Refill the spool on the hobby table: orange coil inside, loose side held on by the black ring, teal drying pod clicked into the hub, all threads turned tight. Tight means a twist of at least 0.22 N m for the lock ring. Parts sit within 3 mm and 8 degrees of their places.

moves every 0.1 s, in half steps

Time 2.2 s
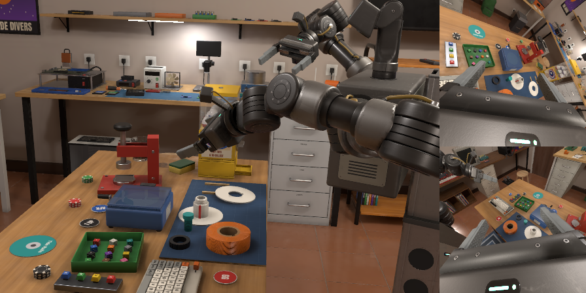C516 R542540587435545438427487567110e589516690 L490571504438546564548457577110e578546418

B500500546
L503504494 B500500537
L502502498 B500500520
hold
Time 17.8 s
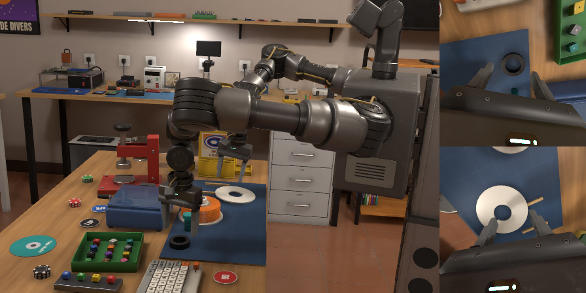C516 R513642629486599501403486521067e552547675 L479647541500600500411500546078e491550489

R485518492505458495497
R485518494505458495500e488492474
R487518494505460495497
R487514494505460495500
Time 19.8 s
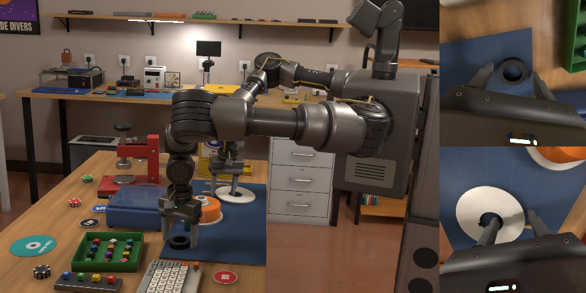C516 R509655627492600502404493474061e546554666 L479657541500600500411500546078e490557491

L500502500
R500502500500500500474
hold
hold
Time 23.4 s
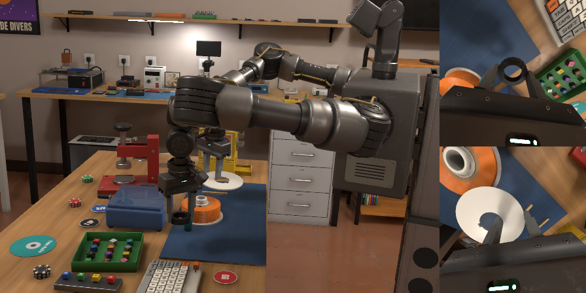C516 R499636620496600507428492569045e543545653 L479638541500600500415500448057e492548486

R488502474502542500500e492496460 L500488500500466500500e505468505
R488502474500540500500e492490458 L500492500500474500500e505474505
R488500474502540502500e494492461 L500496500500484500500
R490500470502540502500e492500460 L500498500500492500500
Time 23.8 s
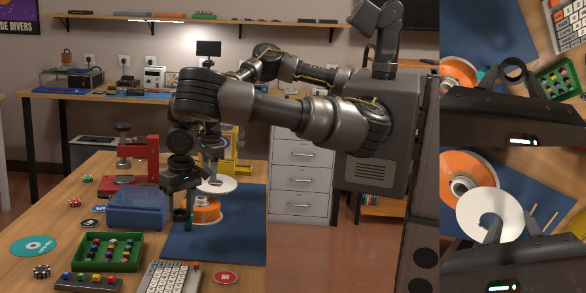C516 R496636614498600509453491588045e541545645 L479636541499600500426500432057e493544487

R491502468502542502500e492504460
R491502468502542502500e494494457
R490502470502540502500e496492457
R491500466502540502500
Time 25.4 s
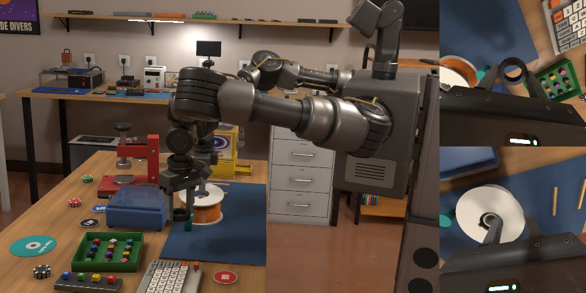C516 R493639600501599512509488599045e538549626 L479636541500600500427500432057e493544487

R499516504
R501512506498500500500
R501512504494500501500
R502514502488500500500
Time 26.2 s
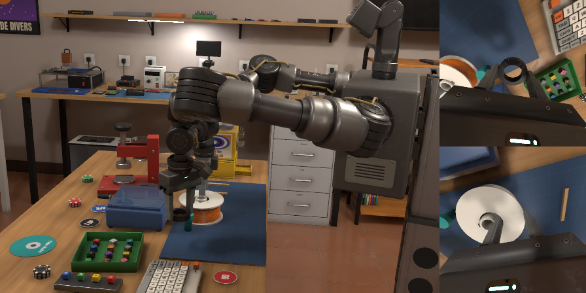C516 R493645601501600501509499600045e538553635 L479636541500600500427500432057e493544487

R500512500
hold
hold
hold
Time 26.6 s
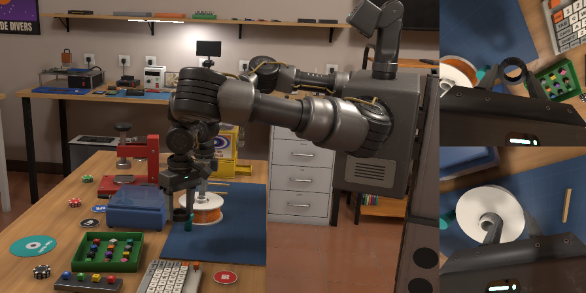C516 R493646601500600499509501600045e538554636 L479636541500600500427500432057e493544487

R500502502500500500510
R502502502500500500504
R502502502
R502500500
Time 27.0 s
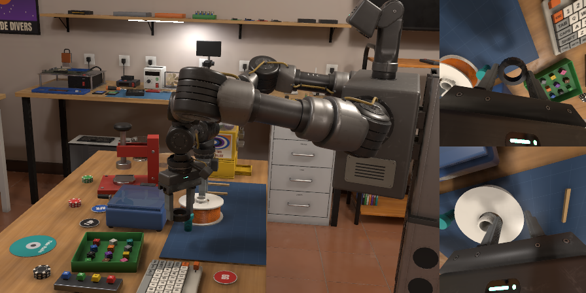C516 R493646601500600499509501600049e538554637 L479636541500600500427500432057e493544487

R499492504
R501484510
R503486537
R505494563
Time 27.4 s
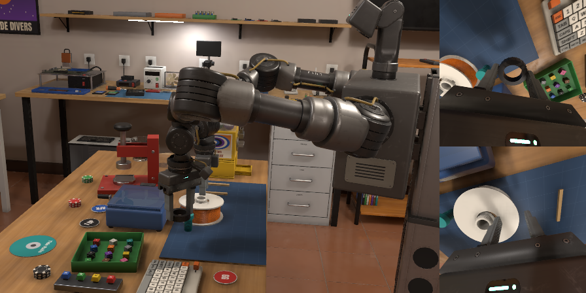C516 R493643604500600500509500600049e538552639 L479636541500600500427500432057e493544487

R507504576
R506512568
R504522541
R502528512
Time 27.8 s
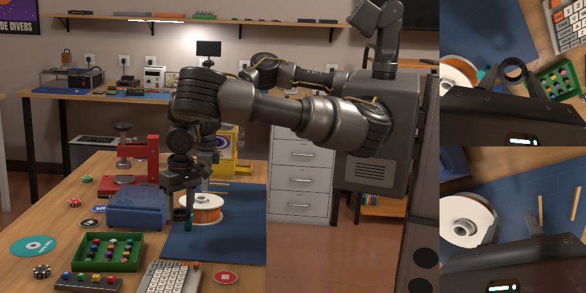C516 R494646617500600499509501600049e540553649 L479636541500600500427500432057e493544487

R501522494
R500510488
R498502486
R498502486 L502502500
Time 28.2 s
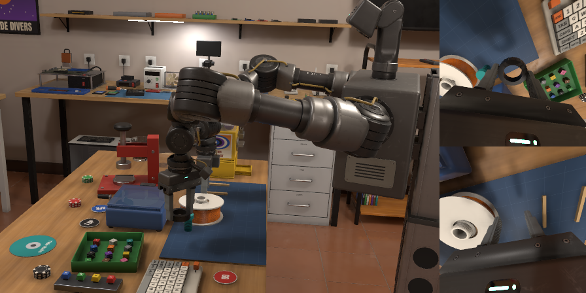C516 R494647614500600499509500600049e540554648 L479636541500600500427500432057e493544487

hold
hold
hold
hold
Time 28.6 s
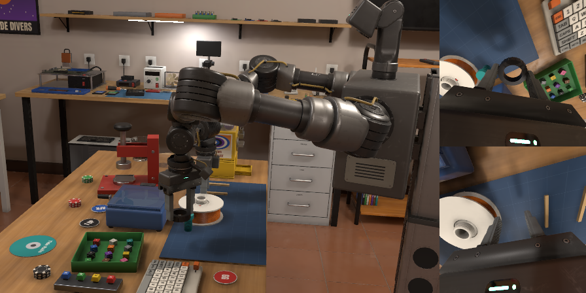C516 R494648614500600499509500600049e539555647 L479636541500600500427500432057e493544487

R501490506
R503476510500498500497
R505464505495492505500
R511464496493482509500
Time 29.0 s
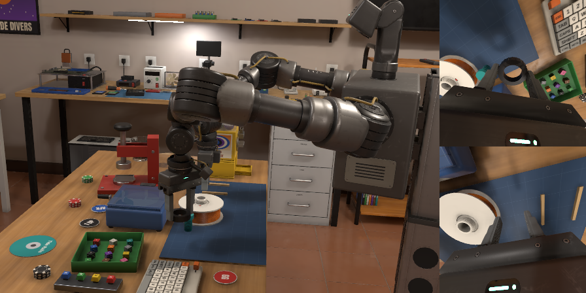C516 R494644615499600499507501600048e540552649 L479636541500600500427500432057e493544487

R514470488488474514495
R517482482487470518493
R517488480487468520500
R517490480487466522496e525480552
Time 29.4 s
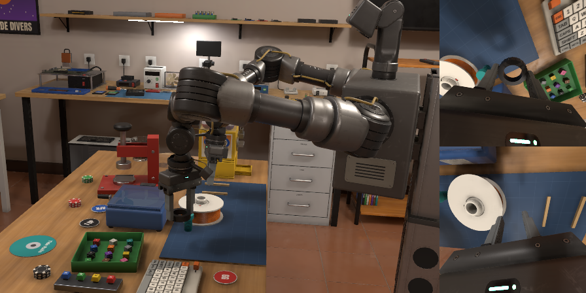C516 R497639612489599490487509599039e544548660 L479636541500600500427500432057e493544487

R517490480489466523500e525484550
R517490480488468525496e524488546
R517490478490468525500e524494546
R517490480490468525496
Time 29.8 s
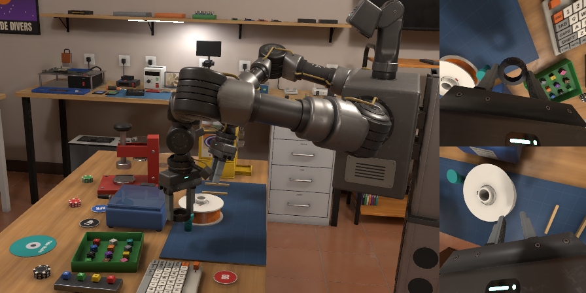C516 R500636608476595478464512592031e549546669 L479636541500600500427500432057e493544487

R517490480492468525500
R517490480494470527496
R517490478494470529500
R517492478494472529497 L502502502
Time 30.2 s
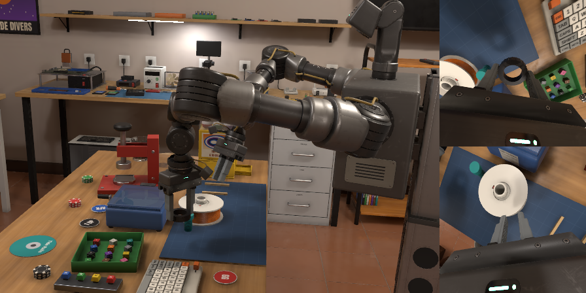C516 R504633603464587467441506580020e552548677 L479636541500600500427500432057e493544487

R511496481491476531500 L504502513
R505502482487482532500 L508502531
R496512485479490531500 L516502559
R490520488473496530500 L524502586
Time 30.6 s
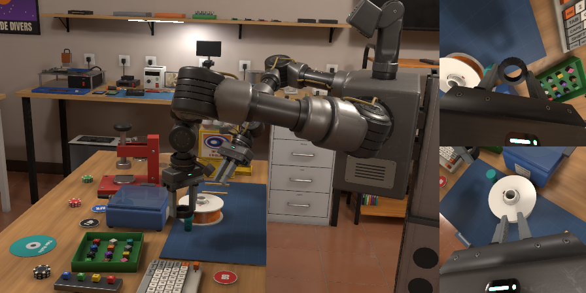C516 R504634599451574454432500573020e557557685 L481636549500600500427500432057e492545492

R487524490471498530500 L531504606
R488524488471500532500 L532504614e498490607
R488522488471500530500 L534504614
R487522490474500528500 L532502612502502500500
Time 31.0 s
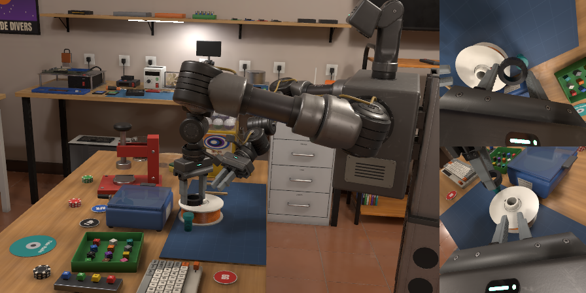C516 R502638597439555443432500573020e565579694 L486637568500600499427499432057e491545513

R491526493481500521500e533576511 L531504606
R495532495488502514500e518552501 L527506593
R497530495e508530497 L519514563
R498524498 L509520532
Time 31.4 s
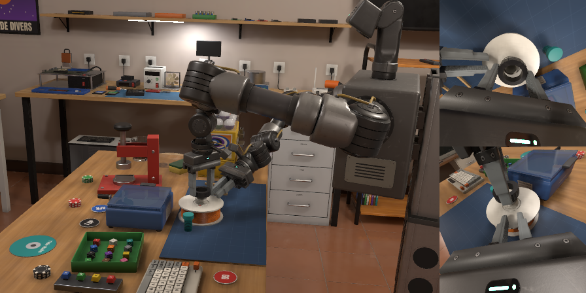C516 R501643597434542439432500574020e570592695 L492638587500600500426500432057e493547530

L501518510
hold
hold
R502508500 L500502500
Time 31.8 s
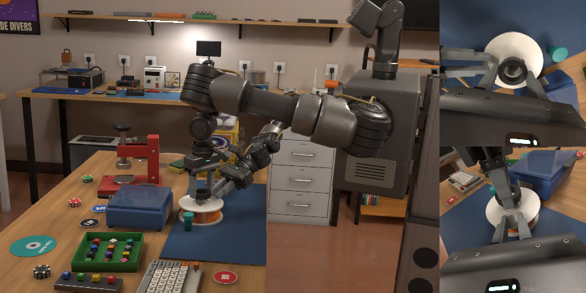C516 R501643596433542438432500574020e571593694 L492640588500600500426500432057e493548531

hold
L500504500
L498508500498500498500
L496514499
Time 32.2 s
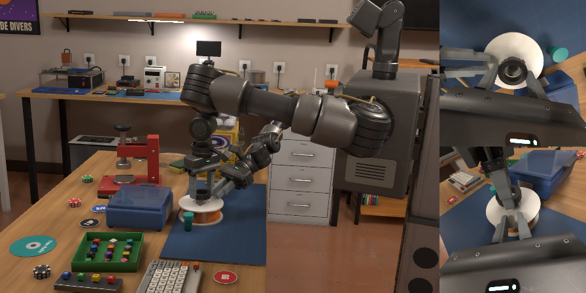C516 R501643596433542438432500574020e571593695 L492640588500600500426500432057e493549532

L498514502
L498514500
L500512500
L500510500
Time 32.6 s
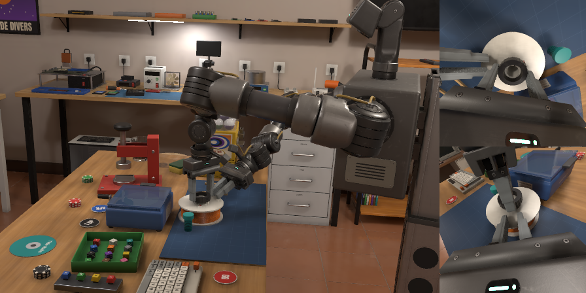C516 R501643596433542438432500574020e571593695 L491642588500600500426500433057e493550532

L500506500
L500506500500524500500
L500506500500566500500
L500506500500600500500e509470509
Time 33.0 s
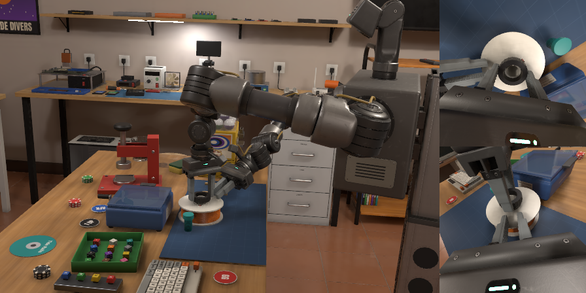C516 R501643596433542438432500574020e571593695 L491643588500600500411500455057e493550532

L500506500500614500500
L498506500500616500500
L498506500500616500500
L498506500500616500500e512468514
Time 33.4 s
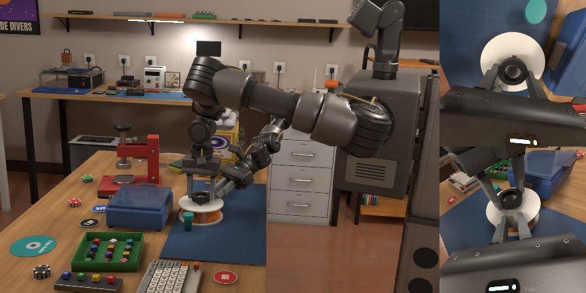C516 R501643596433542438432500574020e571593695 L491643588500600499405500530057e495545534

L498506500500616500500
L498506500500616500500
L498506500500616500500
L498506500500616500500e506486503
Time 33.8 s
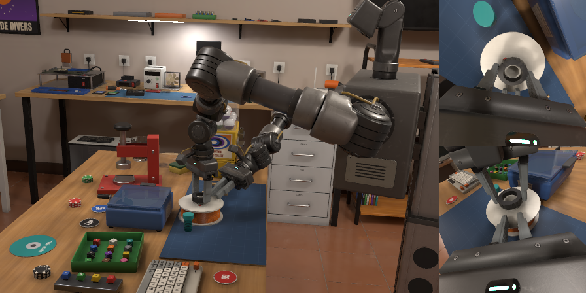C516 R501643596433542438432500574020e571593695 L491643588500600499454500589057e497540537

L498506500500616500500e499500496
L498506500500616500500
L498506500500616500500e502492500
L498506502500614500500e502492498
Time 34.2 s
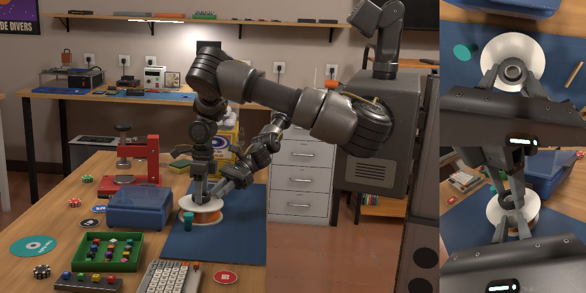C516 R501643596433542438432500574020e571593695 L491643588499600500530500595057e497540537

L498506502500616500500e501494496
L498506502500616500500e499496494
L498506502500616500500
L498506502500616500500e499498496
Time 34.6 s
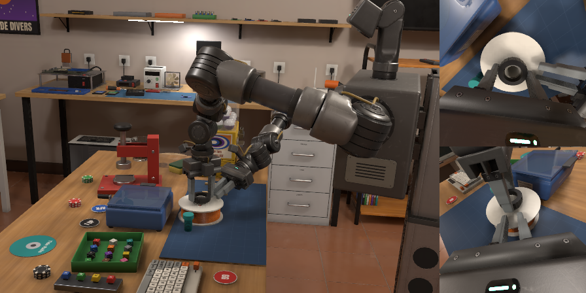C516 R501643596433542438432500574020e571593695 L491643588500600500589500546057e497540536

L498506502500616500500
L500506502500616500500e499500496
L500506502500616500500e500498498
L500506502500614498500e499500496
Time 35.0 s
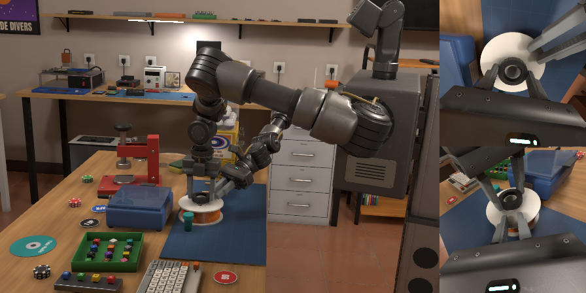C516 R501643596433542438432500574020e571593694 L491643588500600500595500470057e497540536

L500506502500614500500
L500506502500616500500e502496500
L500506500500616500500
L500506500500616500500
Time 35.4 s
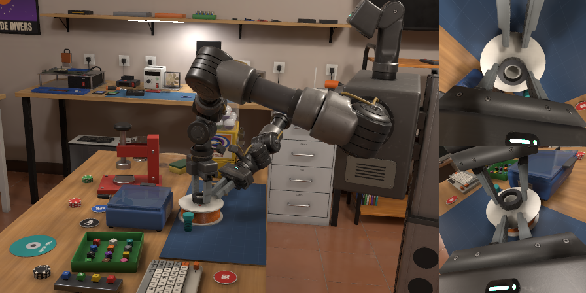C516 R501643596433542438432500574020e571593695 L491643588500600501555500416057e497540536

L500506500500616500500
L500506500500594500500
L500506500500550500500
hold
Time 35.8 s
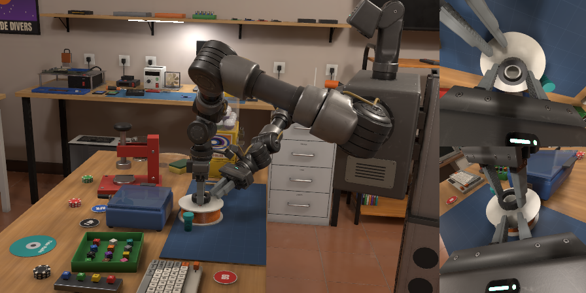C516 R501643596433542438432500574020e571593695 L491643588500600500496500400057e499537538

hold
hold
L500504500500500500510
L500504500500492500509
